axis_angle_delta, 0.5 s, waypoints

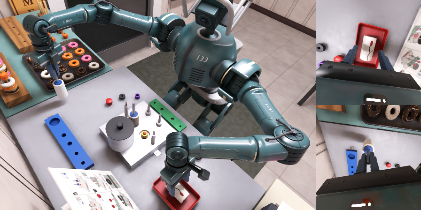R 587 -305 173, 1 1 -100, -93 -36 -1, 11. L 462 328 73, -2 25 -97, 100 5 0, 60. Base. Camera 716 426 771, -46 -45 -76, -76 64 8

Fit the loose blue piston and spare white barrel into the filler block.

right position: -3.9 8.7 7.5; rotation: -0.62 0.60 0.50 0.1; gripper: 0.0
left position: -3.9 -4.8 2.0; rotation: -0.98 0.04 -0.18 2.7
base: 0.0 0.0 0.0
